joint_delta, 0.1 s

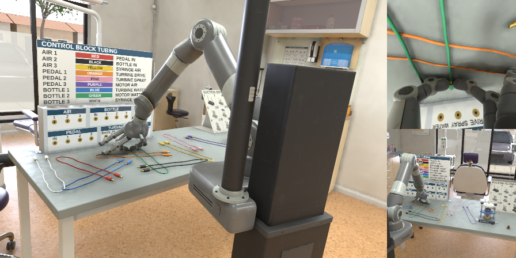R joints -13 35 10 105 -29 18 -58, 673 238 847, 41 15 -90, -13 99 10, 7, tips 0 -17 157, 30 122 159, 0 14 160, -30 124 157. Torso joints 691. Base. Camera -573 540 1283, 87 -44 -24, -43 -90 10

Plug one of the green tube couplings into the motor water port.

R502504502500502496501498t500499501i500503498m500499500r500501500
